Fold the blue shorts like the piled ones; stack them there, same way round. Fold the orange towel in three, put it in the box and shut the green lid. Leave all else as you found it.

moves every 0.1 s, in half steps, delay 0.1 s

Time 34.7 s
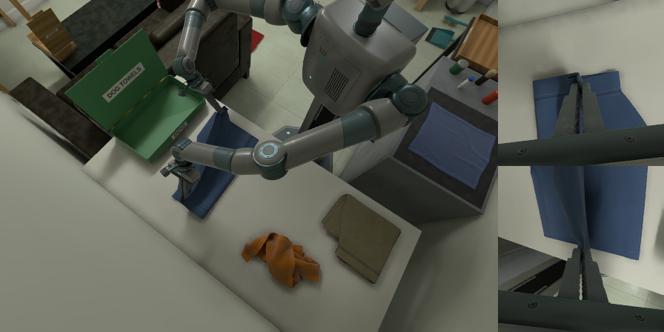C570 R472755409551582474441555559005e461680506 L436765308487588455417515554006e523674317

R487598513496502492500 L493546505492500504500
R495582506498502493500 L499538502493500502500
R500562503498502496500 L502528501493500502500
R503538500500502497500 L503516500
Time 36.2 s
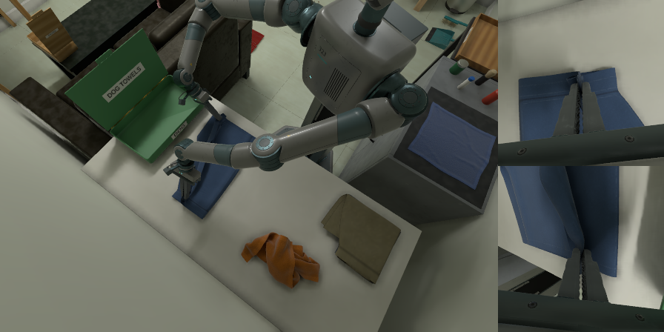C570 R470772411554579471445559559005e463688504 L435773309485585450417517553006e522682326

R553414466504498508500 L533450478507500498500
R554412464502498507500 L535450479507500498500
R556414465502498507500 L535452479508500496500
R557418464503498505500 L536454477508500496500
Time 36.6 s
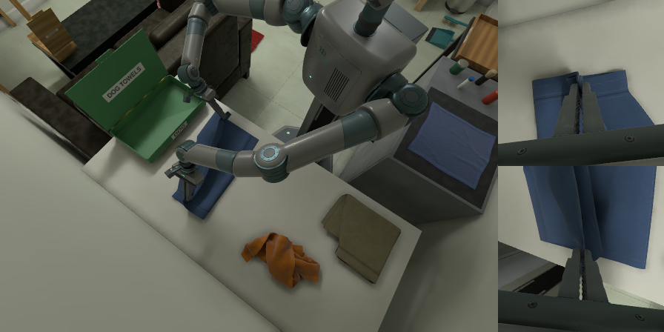C570 R477759406550582474441555559005e461683504 L439766305486587453417515553006e525675314

R560420461504498508500 L539456477508500496500
R561420459504498508500 L540458476507500498500
R564422459504498508500e472486452 L541460474507500498500
R565424457502498507500 L542462472507500498500
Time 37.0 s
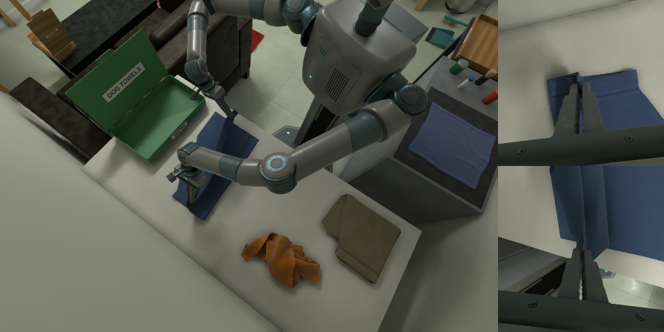C570 R486746399547585476438551560005e458681500 L444760302487589457417514554006e529668304

R568426457502498507500 L542464472507500498500
R570428454502498507500 L544466474507500498500
R573432453505498507500 L544470474508500496500
R575438450505498507500 L545474472508500496500
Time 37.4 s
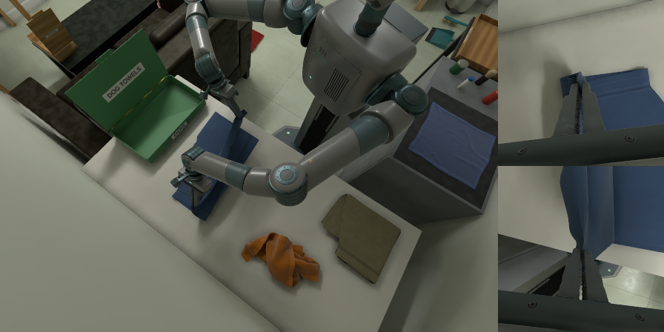C570 R497734392543587478436547560005e453679491 L451754297488591460417513555006e534663294

R584442446504498508500 L546478471508500496500
R590446441504498508500e470488358 L549482470508500499500
R594452440504496508500e474484346 L546484471508500499500
R584462446504496508500e481482360 L540488476507500498500
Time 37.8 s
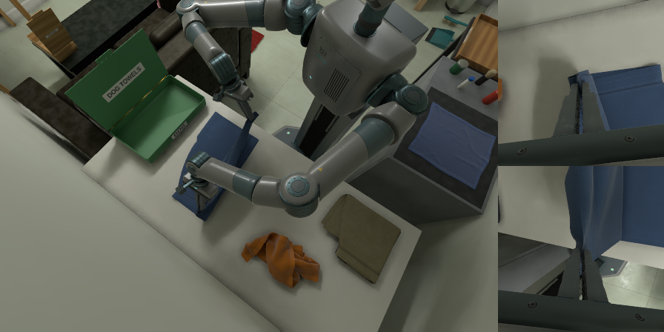C570 R510724383539590480433542561005e447678471 L458750293489593465418512556006e540660286

R551488469 L520498488
R510514497 L500510503
R473542524500502497500 L479520519
R450560540497502495500 L468526528496500502500
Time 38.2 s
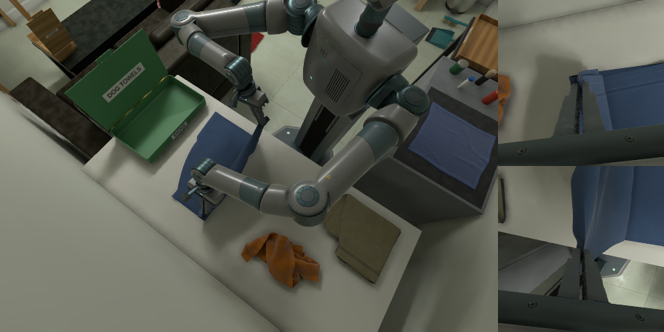C570 R519721377536592483430539560005e445676455 L462750290490594468418511556006e544659282

R442564544497502495500 L466528527493500502500
R446558542497502495500 L470526525492500504500
R457546532498502496500 L479520517
R468534523 L484514510
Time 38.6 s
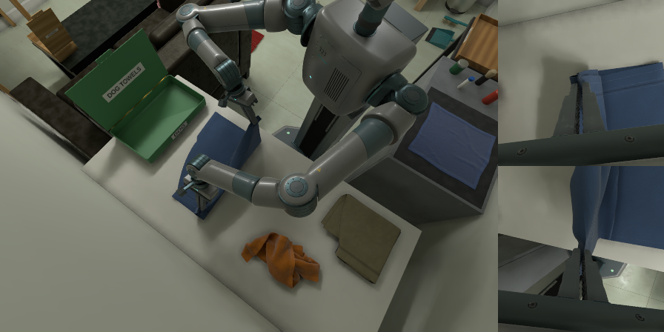C570 R511731383539590481433542560005e448682472 L457755294490593465418512556006e539663288

R482520513500500497500 L492508507499500502500
hold
R498502503500500500500
hold
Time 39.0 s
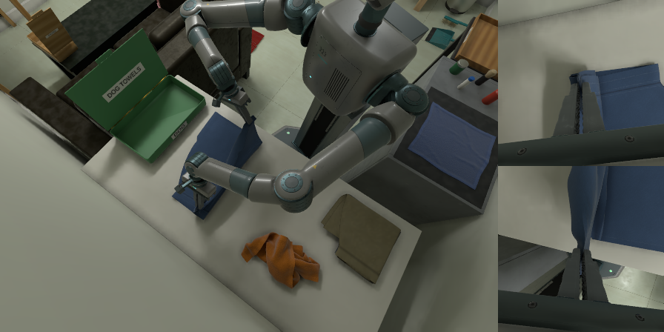C570 R506736386541589480434544560005e450683479 L454757296489593464417512555006e537664291

hold
hold
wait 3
R513488493 L508492496
R524478486500500503500 L512488494
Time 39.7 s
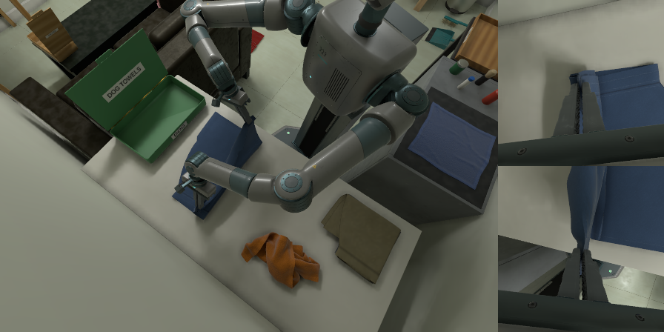C570 R506736386541589480433544560005e450683479 L454757296489593464418512555006e537664291

R535462479502498504500 L517480488503500500500
R541452474503498505500 L522476485504500498500
R542444472503498505500 L524472483507500498500
R538440474503498505500e480466425 L525472484
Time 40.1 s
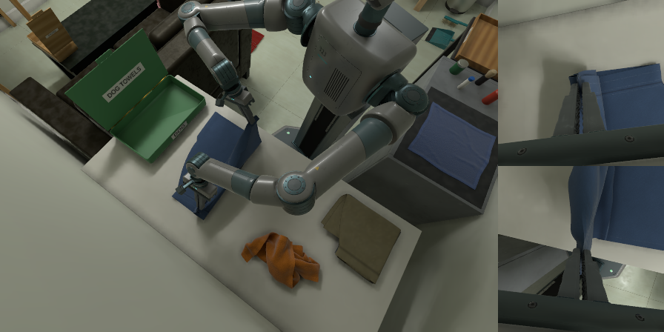C570 R510731384539590481432542560005e448682472 L456754294489593465418511555006e538663288

R536432477503498505500 L527470483504500498500
R533426481 L527468486
R525436484500500503500 L524472486503500500500
R516452492500500503500 L516480492503500500500
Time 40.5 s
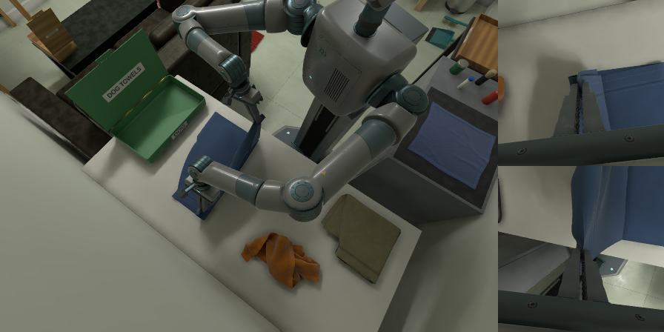C570 R516721379536592483431539561005e445675460 L460750292490594467418511556006e542659284

R500476503 L504490498
R490494510 L496498505
R488502511 L492502507
hold
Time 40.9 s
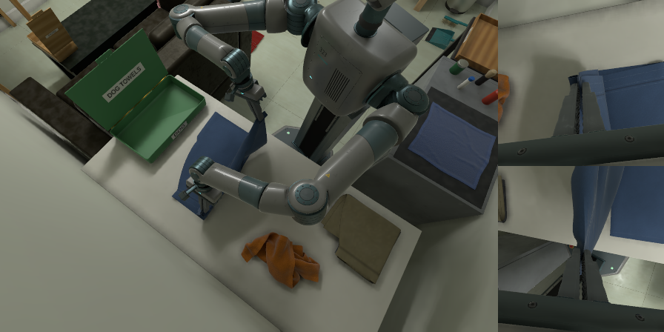C570 R516715379535592483430538561005e444672457 L461748291491595469418510556006e543658282

hold
hold
hold
hold
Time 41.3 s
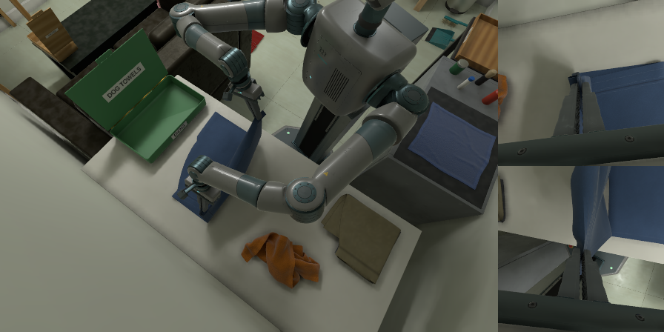C570 R515716380535592482430538561005e445672459 L460748292491595469418510556006e543658283

hold
hold
hold
hold
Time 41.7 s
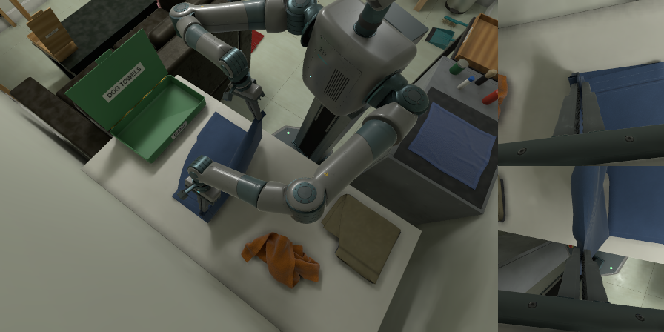C570 R515716380535592483430538561005e445672459 L460748291491595469418510556006e543658283

hold
hold
hold
hold
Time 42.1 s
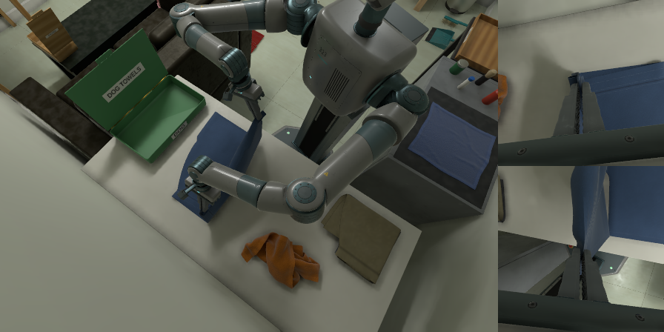C570 R515716380535592483430538561005e445672459 L460748291491595469418510556006e543658283

hold
hold
hold
hold
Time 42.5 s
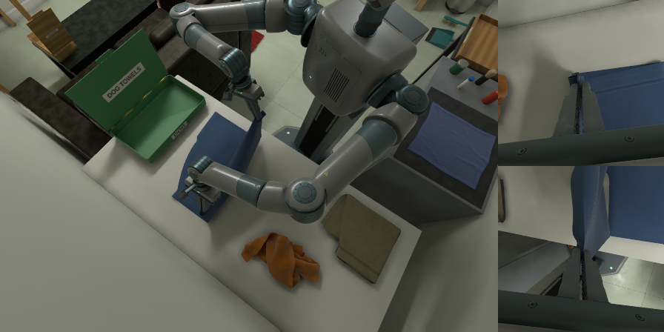C570 R515716380535592483430538561005e445672459 L460748291491595469418510556006e543658283

hold
hold
hold
hold
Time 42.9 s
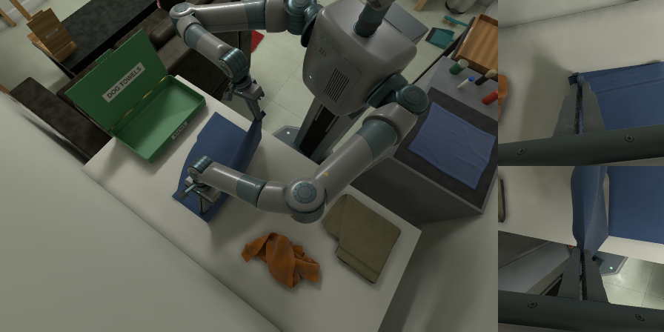C570 R515716380535592483430538561005e445672459 L460748291491595469418510556006e543658283

R517502491 L508498496
R532506482 L515498494
R540512478 L516500492
R536518480 L516502492
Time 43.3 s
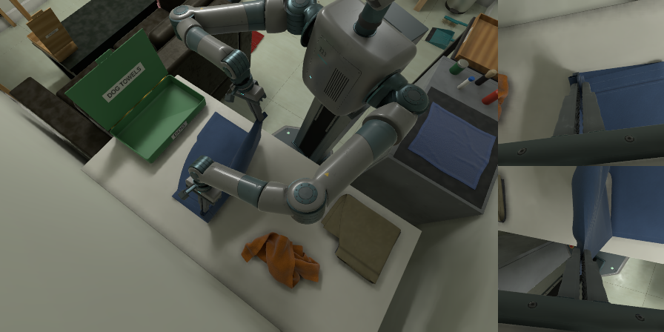C570 R518717378535592483430538561005e444673456 L461748291491594469418510556006e543658282

R515526494 L508504499
R491530511 L502504504
R471528523 L494504508
R461524530500500497500 L490504510497500500500
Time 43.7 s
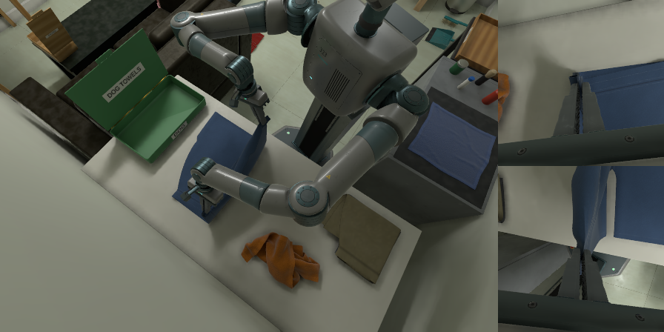C570 R519721377535592483430538561005e445676453 L462749290491595469418510556006e544658281

R458518533498500496500 L488506511496500502500
R457514532498500496500e509498582 L488506511496500502500
R458514533498502496500 L487508510496500502500
R459516532 L487508510496500502500
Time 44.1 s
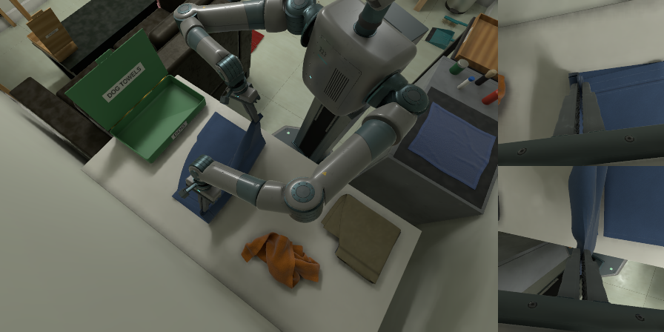C570 R512724383538591482431541560005e446678466 L460751292490594467418511556006e542659284

R461522530498502496500 L486512512494500501500
R462526528 L486514512494500501500
R464528525498500496500 L484516513496500502500
R470528522498500496500 L486514512496500502500
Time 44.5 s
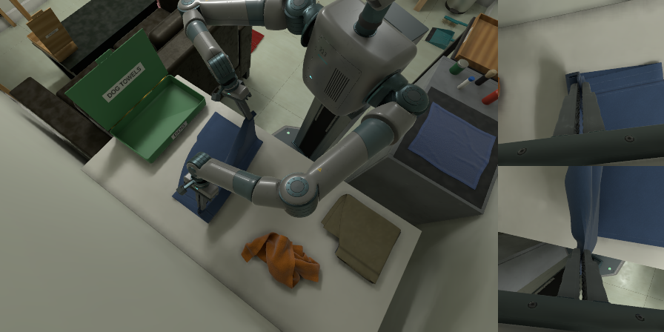C570 R505728388540590480433543560005e449678478 L457753294490593465417512555006e539661287

R478526518 L488512508496500502500
R484520513500502497500 L492508507
L496506505
R498504503
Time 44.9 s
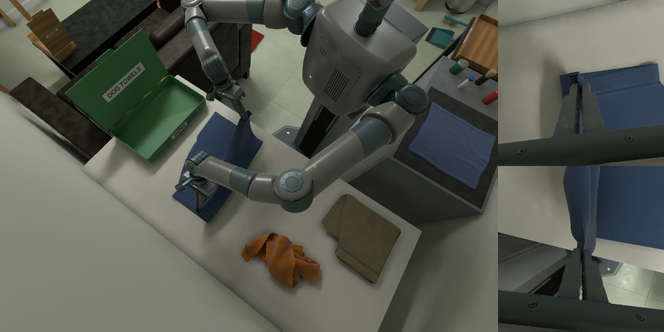C570 R501733390542589480434545560005e451679485 L455755296489592463417513555006e537663291

hold
hold
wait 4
R494508508498500499500 L499502502499500502500
R482520516 L493506505496500502500
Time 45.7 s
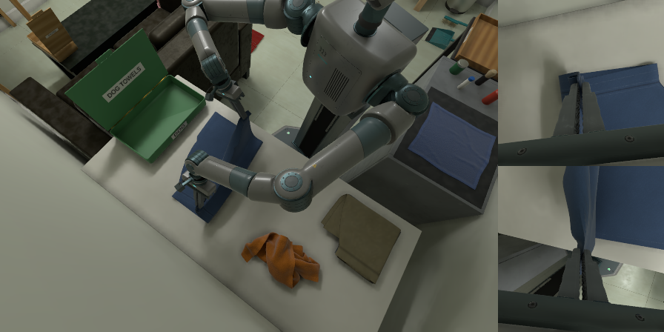C570 R500733391542589479434545561005e452679487 L454756296489592463417512555006e536664291

R466534527498500496500 L487512513
R457544532497502495500 L482518516493500502500
R453550537498502493500 L478522518493500502500
R453554537498502493500 L476524517493500502500
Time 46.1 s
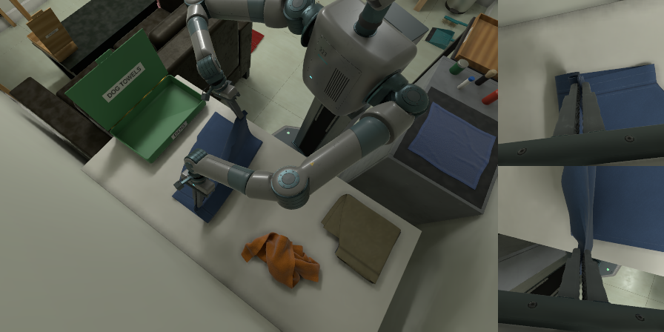C570 R496738394544587478435547560005e454680493 L452758298489591461417513555006e534665294

R454558535497502495500 L475522518493502502500
R455560534497502495500 L473524517493502502500
R457562532498502496500 L472526519495500503500
R457562532498502496500 L471526520495500503500
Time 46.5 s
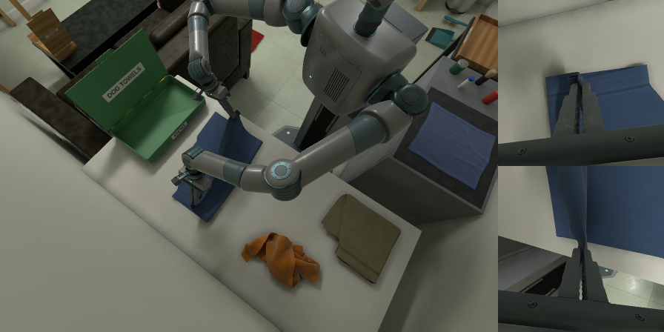C570 R488748400547585476438551560005e458681501 L448762301488590458417514554006e530669301

R457564532498502493500e510508513 L471526520493500502500
R458564530498502493500 L471528520492500504500
R458564530498502493500 L471528520492500504500
R461564530498502493500 L472530519492500504500
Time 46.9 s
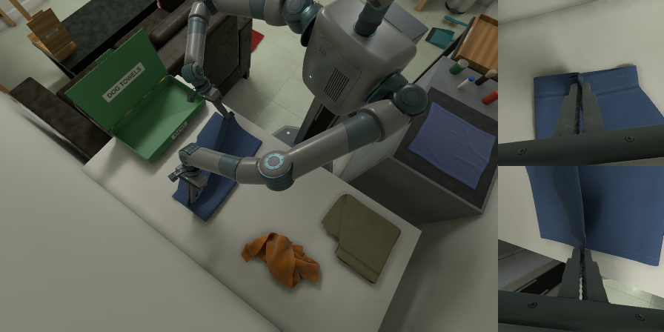C570 R480759405550583474441554560005e461683504 L442767304487588455417515554006e527674310

R465562528498502493500 L474528520492502504500
R471558523498502493500 L478526518492502504500
R478548518497500495500 L483522515
R484536513498500496500 L487516510493500502500
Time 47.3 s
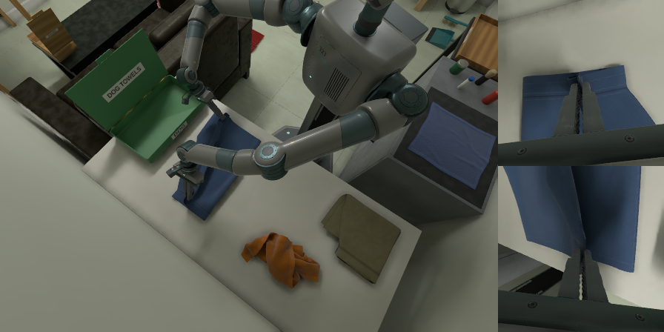C570 R473769410554580472444558559005e462686505 L438772308485586451417516553006e524680320

R491522508 L493510505496500502500
hold
R500502503500500500500
hold
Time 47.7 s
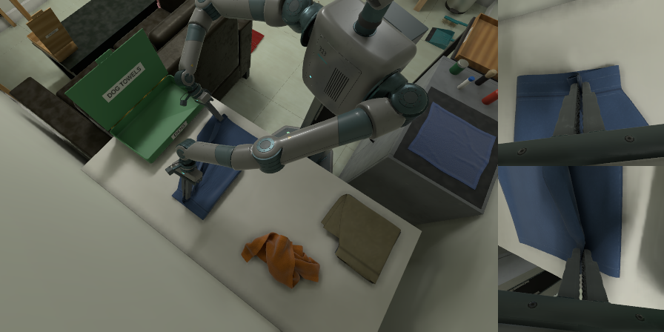C570 R471774411555578471445560558005e463688504 L436774309485585449417517553006e522683326

hold
hold
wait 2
R495496506 L499498502
R487498513 L496500505
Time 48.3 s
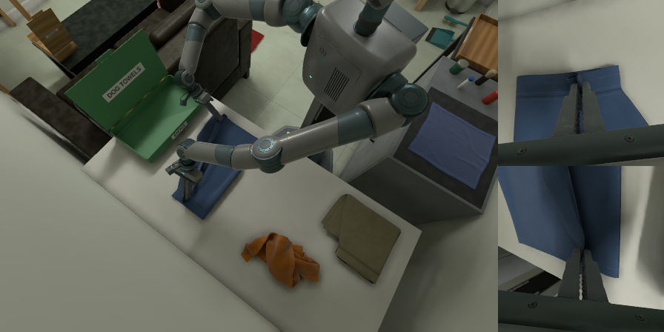C570 R471775411555578471445560558005e463688504 L435774309485585449417517553006e522683326

R487498513
hold
hold
hold
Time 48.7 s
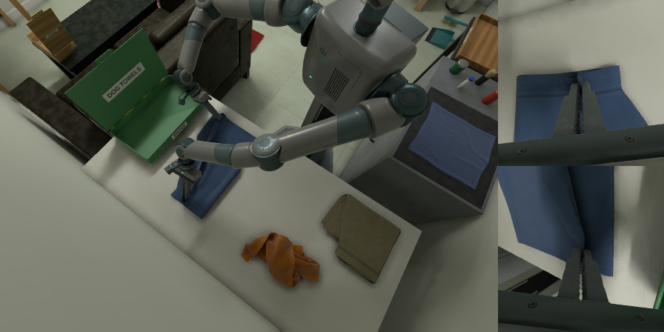C570 R469775413555578471445560558005e463688504 L434774310485585449417517553006e522683328

hold
R491492508502502501517 L493500505505502504516
R478490518503502502500 L480498512510502510500
R458488530507506511500 L462498526513506518500
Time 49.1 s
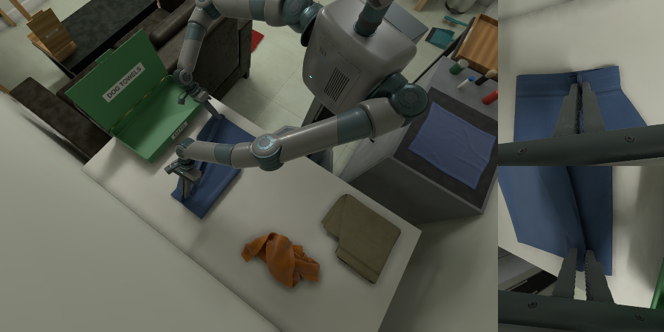C570 R468775414555579471445560559022e463688505 L434774310484585450417515554020e522683328

R444488538510508516500 L449496539517508524500
R446484536511508519500 L452494544518508525500
R456482529511508519500 L465490541518506522500
R472480519509506515500 L484486533514500514500
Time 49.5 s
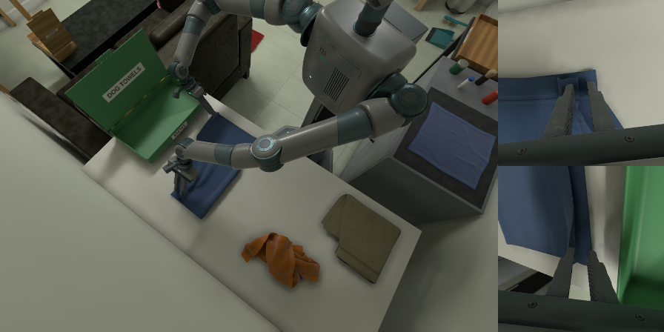C570 R459773419547584473443552564022e463684508 L426774316472587459418500557022e522683327

R484476510507506511500 L500482526512496507500
R490468503505504509500 L511476522510494500500
R493464499504504508500 L517466521510492497500
R495456496504504508500 L521458519509492495500
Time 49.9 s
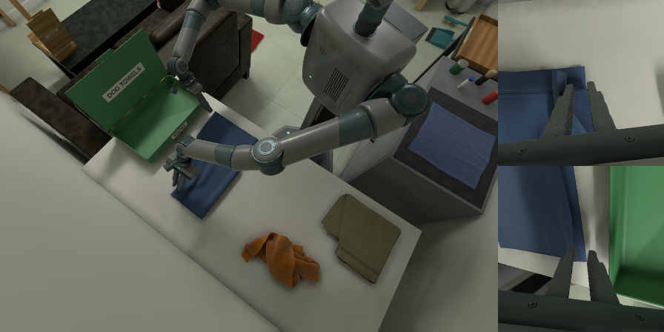C570 R456769421540588475442546568022e464681510 L425772321469588464417493555022e523681323

R497452495505504507500 L528450517508490493500
R496446492505504507500 L536444513508490493500
R496442489505502507500 L543436511508490493500
R495438483502502507500 L552430508509492495500
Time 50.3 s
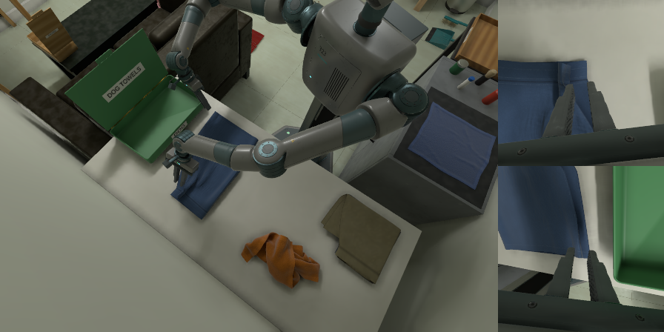C570 R455761420536590476442542570022e464678511 L429764324474591467414494550022e523675319

R495434481502502507500e489478491 L560422505508492496500
R495432478503504505500 L567422502508492496500
R495434478503504505500 L572424499507492495500
R496444479 L567436497507492495500
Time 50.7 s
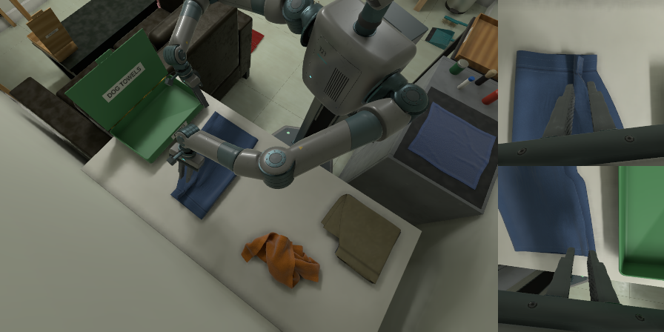C570 R453751417533592478442538572022e463674511 L438752324477593470412493546022e526666308

R497456482502502504500 L554448497
R499472489 L535468497
R499486494502500501500 L520484498502498497500
R501494498
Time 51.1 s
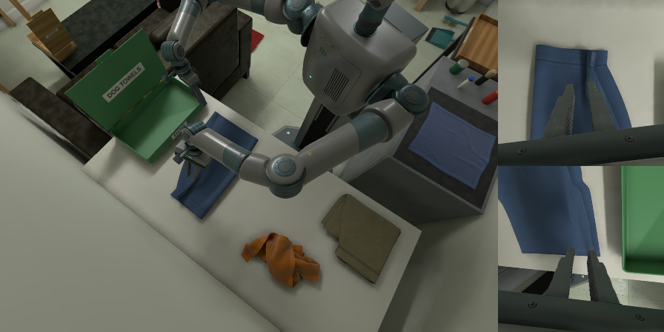C570 R452744414530593478442536573022e461672509 L446744324479594471410493544022e530659300

hold
hold
hold
hold
L500508484497502500478
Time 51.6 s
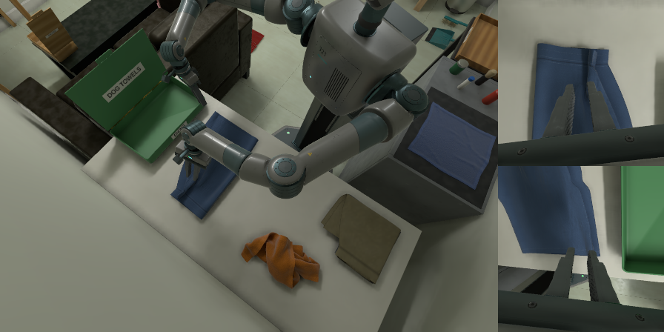C570 R452744414531593478442536573022e461672509 L446744324480594472410494543022e530658299

L495522468494506501500
L489538450490510503500
L486550440489512501500
L487558439488512503500
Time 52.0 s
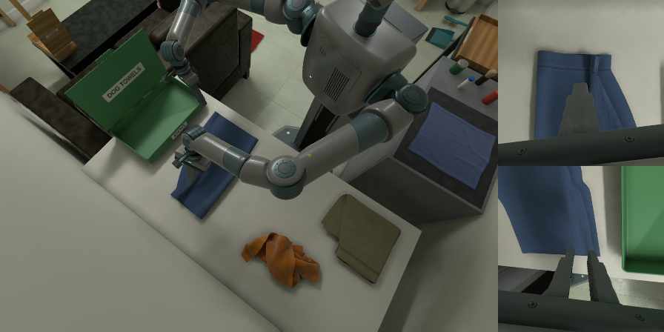C570 R452744414531593478442536573022e461672509 L445748318479593470412495546000e531660299

L486560443488512503500
L487564452488514503500
L488566460488514503500
L491570470488512503500
